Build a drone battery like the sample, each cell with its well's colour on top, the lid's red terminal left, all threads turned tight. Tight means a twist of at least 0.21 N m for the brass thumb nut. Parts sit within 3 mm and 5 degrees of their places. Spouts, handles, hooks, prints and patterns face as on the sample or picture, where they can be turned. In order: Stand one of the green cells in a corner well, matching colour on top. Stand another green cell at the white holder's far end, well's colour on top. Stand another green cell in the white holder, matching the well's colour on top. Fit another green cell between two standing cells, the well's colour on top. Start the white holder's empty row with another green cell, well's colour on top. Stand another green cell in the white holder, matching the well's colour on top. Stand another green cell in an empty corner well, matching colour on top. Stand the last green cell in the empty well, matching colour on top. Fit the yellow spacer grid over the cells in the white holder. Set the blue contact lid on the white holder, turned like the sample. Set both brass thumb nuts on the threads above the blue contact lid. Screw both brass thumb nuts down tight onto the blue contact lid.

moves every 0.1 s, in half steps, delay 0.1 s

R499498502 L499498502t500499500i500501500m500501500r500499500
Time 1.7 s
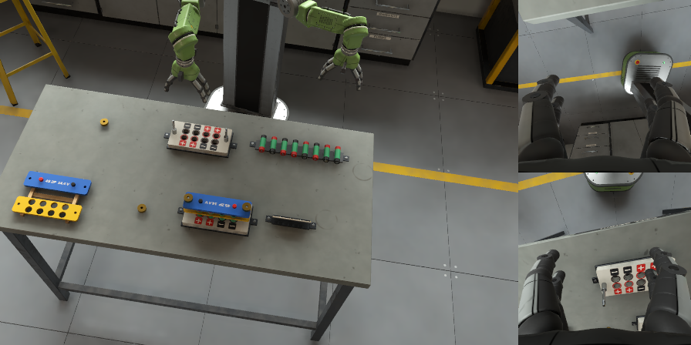C558 R455856561500600500595500469126t518426647i518574647m482574647r482426647e457808636 L599856583500600500405500531126t518574647i518426647m482426647r482574647e551814640

R498498495t500506500i500494500m500494500r500506500 L505498496t500494500i500506500m500506500r500494500
R499496481t500512500i500489500m500489500r500511500e499496493 L513498484t500488500i500512500m500512500r500488500e516510479
R487494470500504500500t500511500i500489500m500489500r500511500e494492469 L532498463t500489500i500511500m500511500r500488500e514508483
R471490466500508500500t500509499i500490499m500490499r500510499 L552498440t500491500i500511500m500511500r500489500
R444486481500516500500t500506500i500489500m500489500r500511500 L569496417t500494500i500511500m500511500r500489500
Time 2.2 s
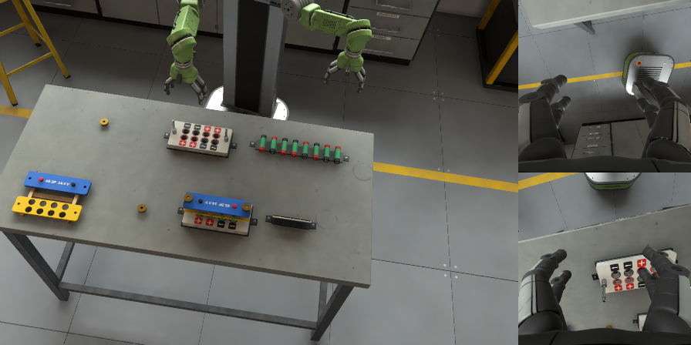C558 R452855555500600500594500467106t518439647i518561647m482561647r482439647e456806631 L605856575500600500405500531105t518561647i518440647m482440647r482560647e557814632

R416484506500522500500t500505500i500489500m500489500r500511500 L580496405t500495500i500511500m500511500r500489500
R395478533500528500500t500505500i500488500m500488500r500512500 L582494402498504499500t500495500i500511500m500511500r500489500
R381476553499534502500t500507500i500489500m500489500r500511500 L576492405497508498500t500493500i500511500m500511500r500489500
R374476563500536500500t500508500i500496500m500496500r500504500 L550490418497524498500t500492500i500511500m500511500r500489500
R373476564500536500500t500508500i500495500m500495500r500505500 L517490436497544498500t500492500i500511500m500511500r500488500
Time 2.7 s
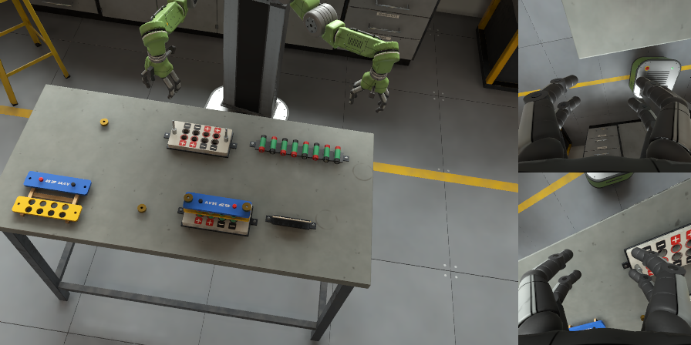C558 R426850563500600500583500444080t518449647i518545647m482545647r482455647e448805635 L623855551499600501408499538078t518550647i518456647m482457647r482543647e576810609

R372478562500536500500t500508500e462482520 L479492456497568498500t500491500i500512500m500512500r500488500e507496479
R372478562502536501500t500502500i500490499m500490499r500510499 L448492474497588498500t500491500i500512500m500512500r500488500
R372478562502534501500t500515499i500472495m500472495r500528495 L430492486498600499500t500491500i500512500m500512500r500488500
R374478563502534501500t500501500i500501500m500501500r500499500 L423492489498604499500t500490500i500513500m500513500r500487500
R375476561501536503500t500500499 L423492489500606500500t500488500i500506500m500506500r500494500
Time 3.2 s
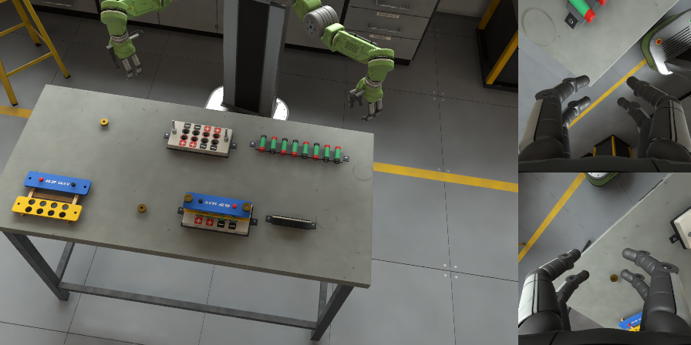C558 R391844579501600500559499419055t518461647i518531646m482531646r482469646e437801639 L609854543500600500468500595042t518534647i518476647m482476647r482523647e572808608

R375476561501536503500t500495500 L423492489500606500500t500487500i500506500m500506500r500494500
R384478557499534502500 L424492488500606500500t500487500
R393478553499530502500 L423494487501606503500t500495498i500511497m500511497r500490497
R418482541501524503500 L422494484502606501500t500486494i500524490m500524490r500476490e475494500
R445488529502516501500e469484499 L420494483500606500500t500495499i500505499m500505499r500496499e476500498
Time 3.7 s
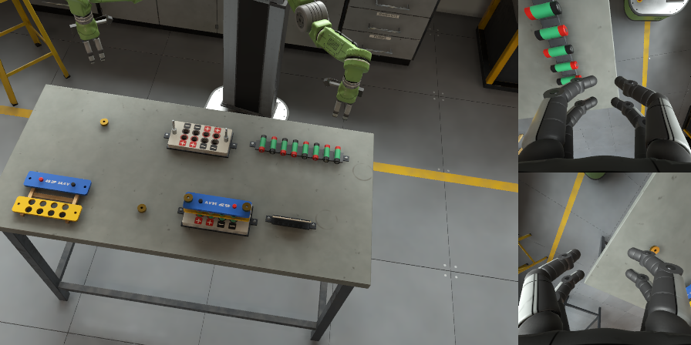C558 R366839591500600500537500407068t518458646i518542647m482542647r482458647e423797639 L591852540501600500550500587015t518519645i518488644m482488644r482511644e564806610

R473494515e484488500 L421494481499606502500t500501502i500492503m500492503r500508503e475504495
R490496506499502502500e496494500 L421492481501606503500t500505503e477502492
R501498503 L421494481502606501500r500508502
L421492481500606500500
L420494483499606502500e477492492
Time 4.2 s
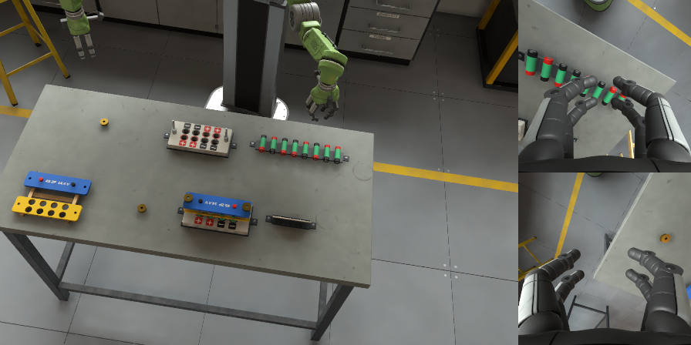C558 R362838593500600500534500406068t518458646i518542647m482542647r482458647e421795639 L570851534501600500599499510022t518519646i518481647m482481647r482519647e557805609

L419492489499604502500e477500492
L418492496499604502500e476500494
L417492502500606500500e476500498
L416494506500606500500e476502498
L417494509500606500500e476500498
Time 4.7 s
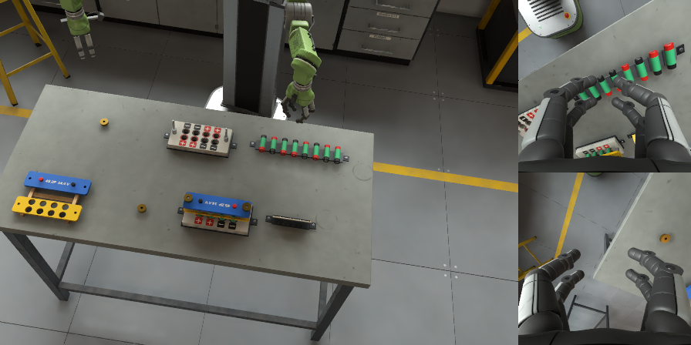C558 R362838593500600500534500406068t518458646i518542647m482542647r482458647e421795639 L549849533501600500567499426022t518519646i518481647m482481647r482520647e551805608

L417492509501606503500e476500498
L417492509501606503500e475496495
L417494509499606502500e473498494
L419492510500604500500e473494494
L421494511500604500500e474494493
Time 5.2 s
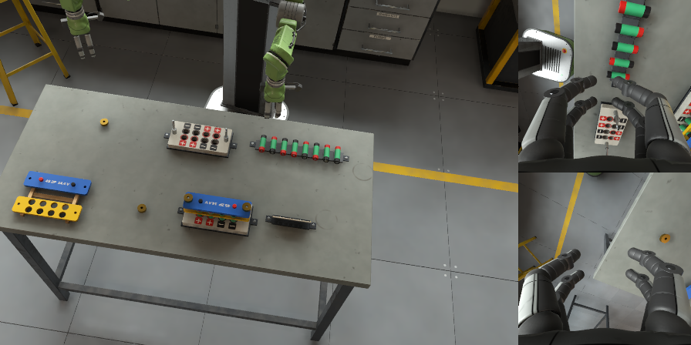C558 R362838593500600500534500406068t518458646i518542647m482542647r482458647e421795639 L527848535501600500480500402022t518519646i518481647m482481647r482520647e545804608

L423492510499606502500e473492492
L425494511501606503500e474492493
L428492510501606503500e472494489
L426492509499606502500
L425494511499606502500
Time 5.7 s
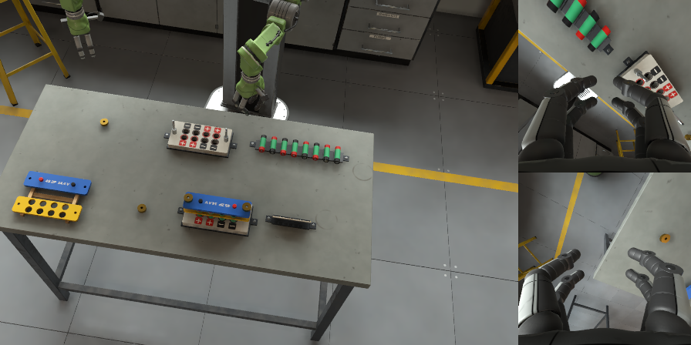C558 R362839593500600500534500406068t518458646i518542647m482542647r482458647e421795640 L507846537500600500409500458022t518519646i518481647m482481647r482520647e538802606

L430492511499600502500
L440492510500588500500
L455494507499568502500
L469496506499546502500
L486498504499526502500
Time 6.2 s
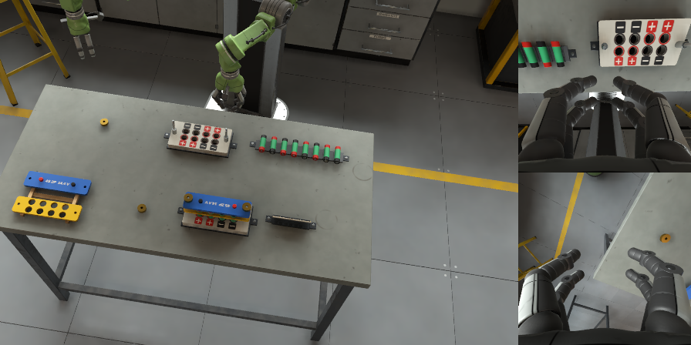C558 R362839593500600500534500406068t518458646i518542647m482542647r482458647e421795640 L492845539500600500403500526022t518519646i518481647m482481647r482520647e532797604

hold
L503498502
hold
L503498502500500500500
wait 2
R505496503
hold
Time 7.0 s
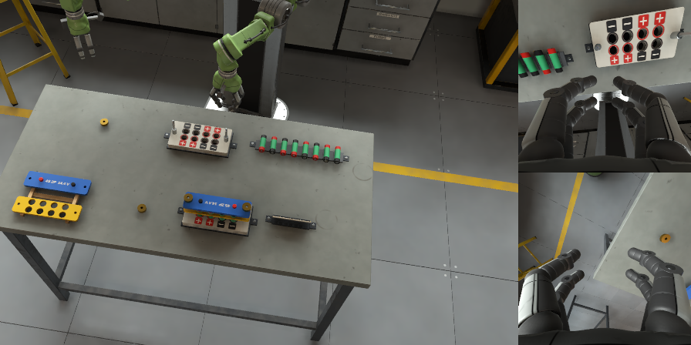C558 R362838593500600500534500406068t518458646i518542647m482542647r482458647e421795640 L492845539500600500405500531022t518519646i518481647m482481647r482520647e531797604

hold
hold
R502498501 L502502501
R502510501e497512496 L502512501e497510496
R503526502e499528497 L502526501e499526497
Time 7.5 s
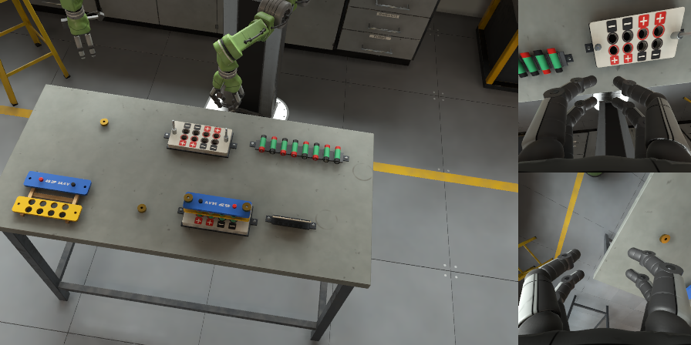C558 R362839593500600500534500406068t518458646i518542647m482542647r482458647e421796640 L492846539500600500405500531022t518519646i518481647m482481647r482520647e531798604

R503542502e499542497 L503540502e499540497
R503544502e499544497 L503544502e499544497
R502536501e497540496 L503538502e499540497
R502520501e497524496 L502522501e499526497
hold
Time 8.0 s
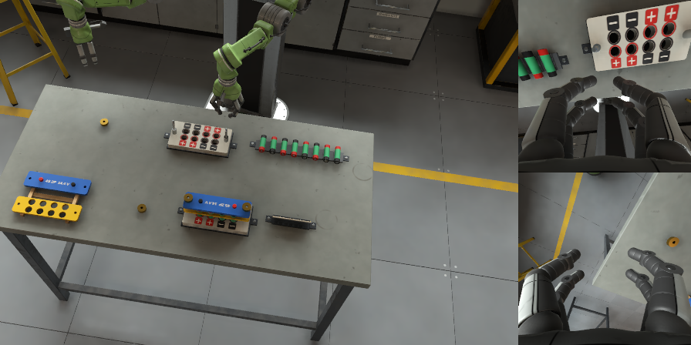C558 R362849593500600500534500406068t518458646i518542647m482542647r482458647e421805640 L492855539500600500405500531022t518519646i518481647m482481647r482520647e531807604

hold
hold
hold
R503498502
B503504506
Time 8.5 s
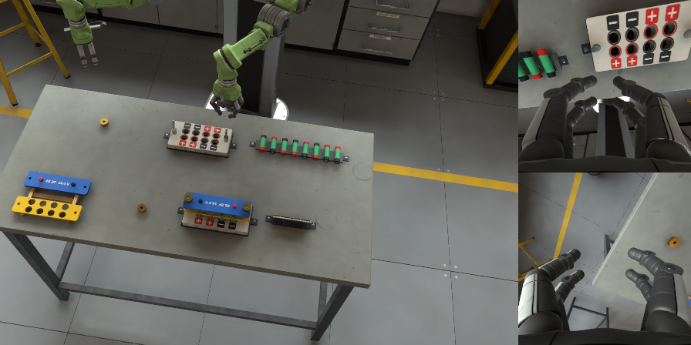C558 R362849593500600500534500406068t518458646i518542647m482542647r482458647e421805640 L492855539500600500405500531022t518519646i518481647m482481647r482520647e531807604

B511514521
B520526540
B525533552
B525533551
B520526540
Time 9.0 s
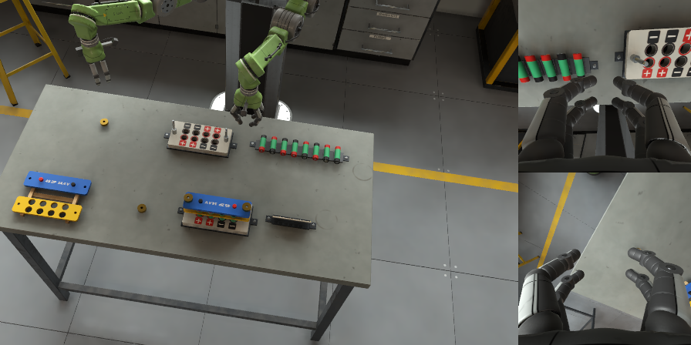C558 R384849561500600500546500411068t518458646i518542647m482542647r482458647e435805616 L519856525500600500402500518022t518519646i518481647m482481647r482520647e549807595

B511514520
L487488520
hold
hold
hold
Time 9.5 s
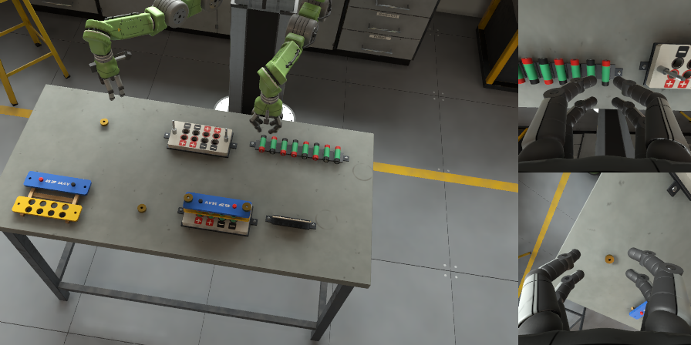C558 R388849556500600499549499413068t518458646i518542647m482542647r482458647e439805610 L525854524501600499401501515022t518519646i518481647m482481647r482520647e554807594

R512500486502500501500
hold
hold
hold
hold
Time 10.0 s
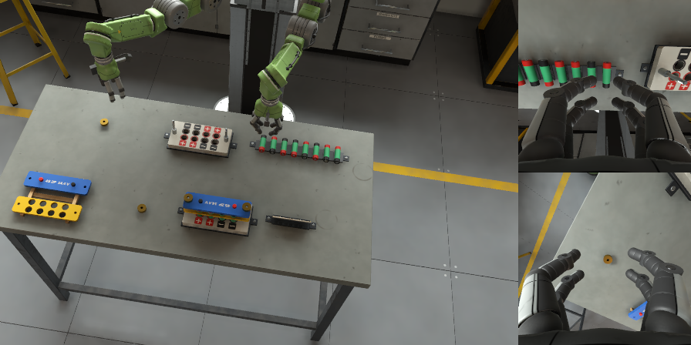C558 R390849553500600500549500413068t518458646i518542647m482542647r482458647e440805610 L527855522500600500401500514022t518519646i518481647m482481647r482520647e554807593

hold
L499510502499500497500
L501528498
L499550497499500493500
L497566501499500490500
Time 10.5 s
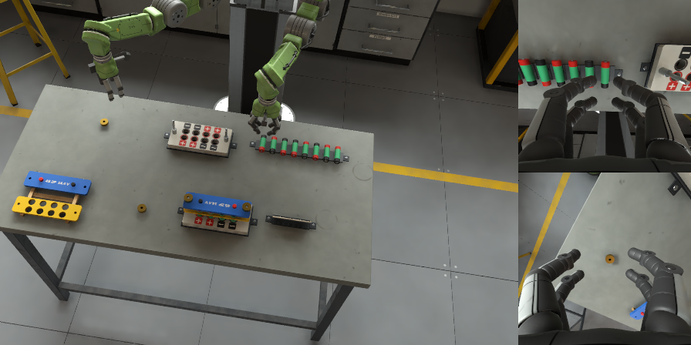C558 R389849554500600500549500413068t518458646i518542647m482542647r482458647e439805610 L526860522503600500401503514022t518519646i518481647m482481647r482520647e553810593

L494572503499500490500
L493566505497500494500
L494550503497500496500
L499530502
L502512501
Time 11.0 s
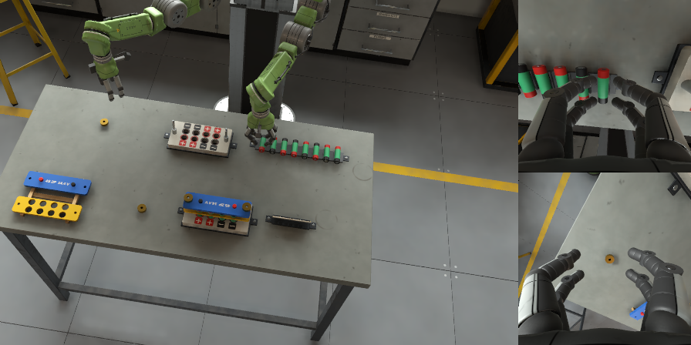C558 R389849554500600500549500413068t518458646i518542647m482542647r482458647e440805610 L524875522509600498401509514022t518519646i518481647m482481647r482520647e552816593

hold
hold
hold
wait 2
L503498502
L506498501
